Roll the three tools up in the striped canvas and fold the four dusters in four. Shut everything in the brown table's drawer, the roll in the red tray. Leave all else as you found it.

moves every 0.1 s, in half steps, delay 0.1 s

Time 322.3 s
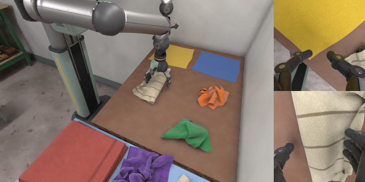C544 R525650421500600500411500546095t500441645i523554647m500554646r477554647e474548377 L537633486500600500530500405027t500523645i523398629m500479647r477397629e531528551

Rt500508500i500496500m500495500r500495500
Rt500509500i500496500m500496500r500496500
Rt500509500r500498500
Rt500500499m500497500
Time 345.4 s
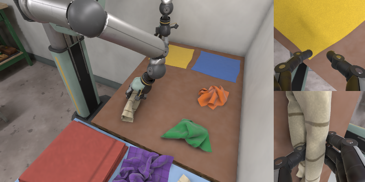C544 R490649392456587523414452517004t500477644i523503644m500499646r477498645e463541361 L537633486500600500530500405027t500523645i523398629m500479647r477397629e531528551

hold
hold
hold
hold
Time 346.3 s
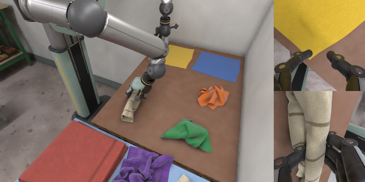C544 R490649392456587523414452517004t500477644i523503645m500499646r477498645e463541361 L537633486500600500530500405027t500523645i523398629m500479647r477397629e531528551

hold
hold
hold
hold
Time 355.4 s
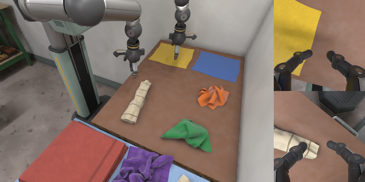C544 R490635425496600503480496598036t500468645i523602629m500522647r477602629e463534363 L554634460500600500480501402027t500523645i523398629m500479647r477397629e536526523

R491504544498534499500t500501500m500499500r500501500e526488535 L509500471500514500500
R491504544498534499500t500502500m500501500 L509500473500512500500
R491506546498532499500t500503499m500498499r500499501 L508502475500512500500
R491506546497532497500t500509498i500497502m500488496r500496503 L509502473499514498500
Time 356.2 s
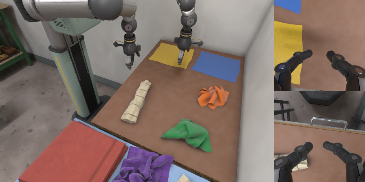C544 R487637445499600501530499595020t500478644i523601630m500516645r477599632e474537379 L559635448500600501460501408027t500523645i523398629m500479647r477397629e535527509

R492504533499520498500i500500501e513490534 L502500483500510500500e502520483
R495502520499514498500i500501500m500502501r500502498e507494519 L499500490e502514491
Rr500501499e502496508
hold
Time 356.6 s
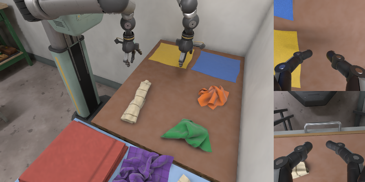C544 R486639452500600500546500589026t500477645i523603629m500521647r477602629e478535388 L561636444500600500454500411027t500523645i523398629m500479647r477397629e535530506

R496498499 L498498499
hold
B501505500
B502518500
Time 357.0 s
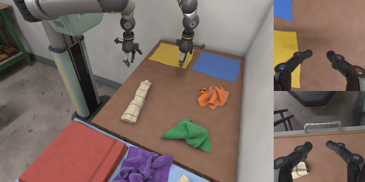C544 R486639452501600500546500589026t500477645i523603629m500521647r477602629e478534388 L561636444500600500454501411027t500523645i523398629m500479647r477397629e535530506

B504533500
B505543500
B505544501
B504538501
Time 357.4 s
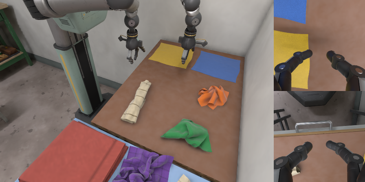C544 R493639462501600500546499589026t500477645i523603629m500521647r477602629e485535398 L567636453501600501454501411027t500523645i523398629m500479647r477397629e542530516

B503525500
hold
R491498488502500499500
hold
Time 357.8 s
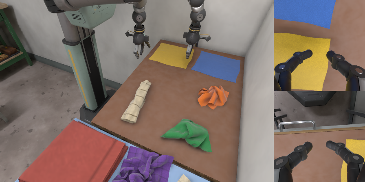C544 R500639473500600499546500589026t500477645i523603629m500521647r477603629e491534407 L575636465500600500454500411027t500523645i523398629m500479647r477397629e549530526

hold
L505500511498500501500
L502500508
hold
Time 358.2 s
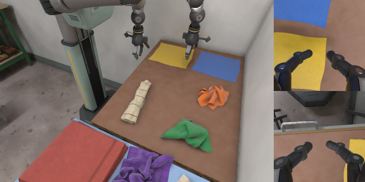C544 R499639471500600500546500589026t500477645i523603629m500521647r477603629e491535407 L574636463500600500454500411027t500523645i523398629m500479647r477397629e548530526

hold
hold
hold
R509500512 L498504501
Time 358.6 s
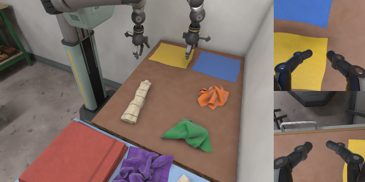C544 R499639472500600500546500589026t500477645i523603629m500521647r477603629e491535407 L574636463500600500454500411027t500523645i523398629m500479647r477397629e548530526

R521500526 L499512502
R534504537 L499520502
R545508544 L498526501
R549514547 L496528501
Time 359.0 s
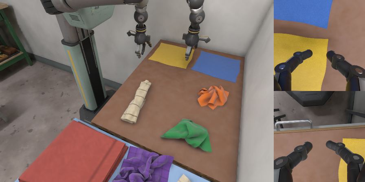C544 R504639477500600500546500589026t500477645i523603629m500521647r477603629e493536412 L574639464500600500454500411027t500523645i523398629m500479647r477397629e549532526

R549516547 L496528501
R546522544 L498528501
R545528540e510516555 L498526499
R536526528e507516542 L498520499
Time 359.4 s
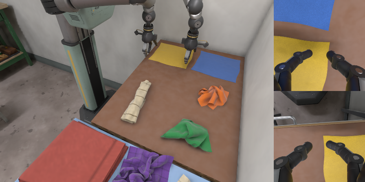C544 R515643487499600500546500589026t500477645i523603629m500521647r477603629e496540424 L574645464500600500454500411027t500523645i523398629m500479647r477397629e549536524

R523520519 L496514501
R511510510 L498506501500500500500
hold
hold
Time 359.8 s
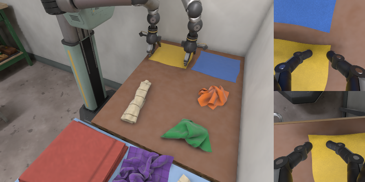C544 R521648492500600500546500589026t500477645i523603629m500521647r477603629e497543431 L574649464500600500454500411027t500523645i523398629m500479647r477397629e549538524

hold
R498502499 L496500501
R498506499 L496506501
R498512499 L496510499
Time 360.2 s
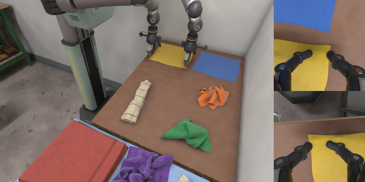C544 R521648492500600500546500589026t500477645i523603629m500521647r477603629e497543431 L574649464500600500454500411027t500523645i523398629m500479647r477397629e549539524

R498514499 L496514499
R498512499 L496512501
R500508500 L496508501
hold
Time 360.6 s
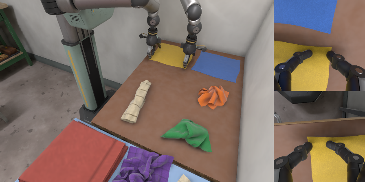C544 R521651492500600500546500589026t500477645i523603629m500521647r477603629e497545432 L574652464500600500454500411027t500523645i523398629m500479647r477397629e549540523

hold
R496498499 L498498499
hold
hold
